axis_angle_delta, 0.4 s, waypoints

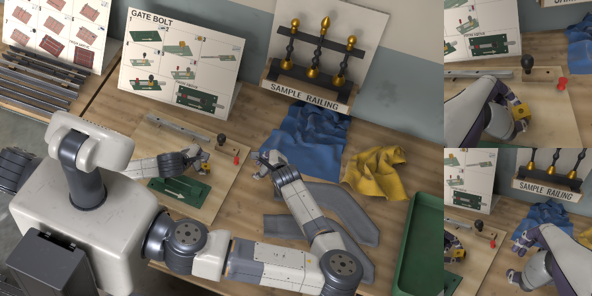R 500 -256 163, 0 47 -88, 100 -1 0, 30, tips 15 24 124, 23 70 126, 6 69 125, -10 40 66, -22 39 60. L 513 -76 36, 19 -43 -88, -91 -41 0, 9, tips 15 -29 124, 16 -64 125, 6 -44 66, -10 -40 58, -21 -40 53. Base. Camera -415 -456 1565, 55 19 -82, 41 -91 6

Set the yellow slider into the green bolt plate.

right position: 0.0 0.0 0.0; gripper: 3.0; thumb: 0.0 0.0 0.1; middle: 0.0 0.0 0.0; ring: 0.0 0.0 0.0; little: 0.1 0.0 0.0
left position: -4.4 1.4 3.9; rotation: 0.00 -0.01 -1.00 11.5; gripper: 0.0; thumb: 0.2 -1.3 -0.3; index: 0.2 1.2 -0.4; middle: 0.0 0.0 -0.3; ring: 0.0 -0.1 -0.1; little: 0.0 -0.1 -0.2
base: 0.0 0.0 0.0
